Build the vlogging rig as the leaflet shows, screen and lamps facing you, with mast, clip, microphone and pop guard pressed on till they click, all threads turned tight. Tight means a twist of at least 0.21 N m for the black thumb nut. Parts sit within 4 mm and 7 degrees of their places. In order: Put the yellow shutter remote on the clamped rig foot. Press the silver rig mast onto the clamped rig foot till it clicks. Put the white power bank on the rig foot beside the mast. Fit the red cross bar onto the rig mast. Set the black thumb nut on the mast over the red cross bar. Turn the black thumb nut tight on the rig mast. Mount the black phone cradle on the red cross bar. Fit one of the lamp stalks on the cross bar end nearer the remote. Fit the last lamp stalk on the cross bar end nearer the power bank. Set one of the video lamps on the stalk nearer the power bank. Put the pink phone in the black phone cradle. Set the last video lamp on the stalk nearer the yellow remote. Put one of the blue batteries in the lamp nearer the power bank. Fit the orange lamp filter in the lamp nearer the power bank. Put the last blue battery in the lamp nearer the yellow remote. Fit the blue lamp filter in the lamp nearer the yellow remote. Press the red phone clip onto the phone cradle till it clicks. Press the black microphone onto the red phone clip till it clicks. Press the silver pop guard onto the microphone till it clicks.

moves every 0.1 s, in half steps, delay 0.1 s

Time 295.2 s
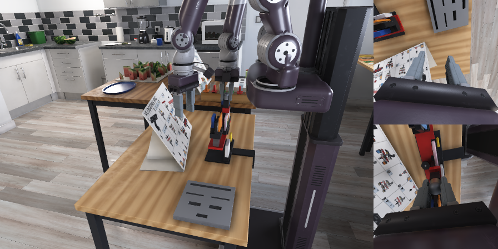C526 R541588490500600499597500476024e562466505 L497577432501600499437500422046e532460434

R501500502
hold
hold
hold
hold
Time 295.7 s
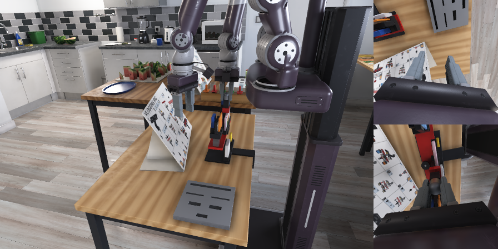C526 R541588490500600499597500476024e562466505 L497577432501600499437500422046e532460434

R501500502502500499525 L501500502
hold
hold
hold
hold
R503488500
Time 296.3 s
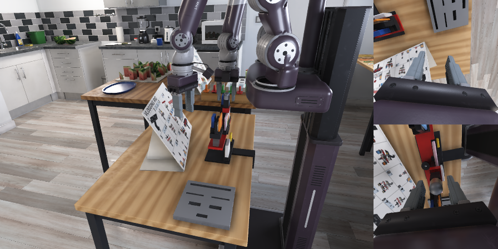C526 R541588491501600500597499476049e562466505 L497577432501600499437500422046e532460434

R503476500
R501452502
R501428502
R504412502
R504412502
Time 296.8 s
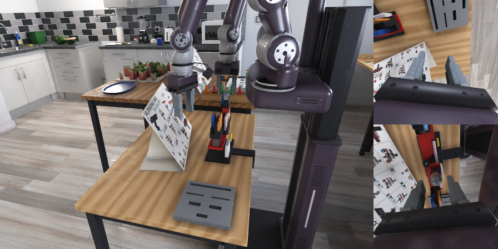C526 R541578490501600500597499476049e569460510 L497577432501600499437500422046e532460434

R504430502
R501452502
R501476502
hold
hold
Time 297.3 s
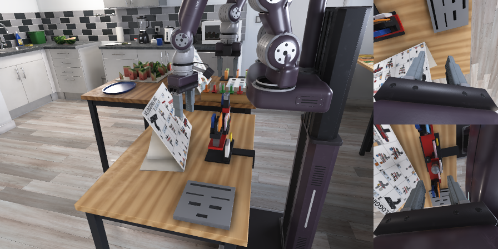C526 R541563491500600500597500476049e580454517 L497577432501600499437500422046e532460434

hold
hold
hold
hold
hold
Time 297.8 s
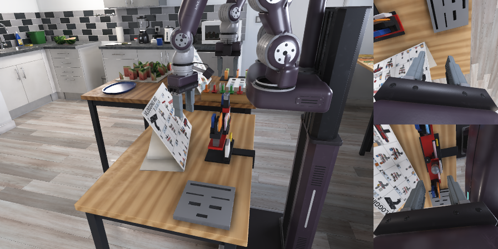C526 R541563491501600500597499476049e580454517 L497577432501600499437500422046e532460434

hold
hold
hold
hold
hold
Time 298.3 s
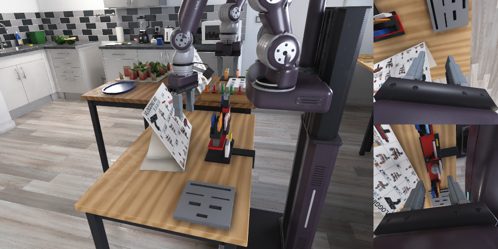C526 R541563491501600500597499476049e580454517 L497577432501600499437500422046e532460434

done
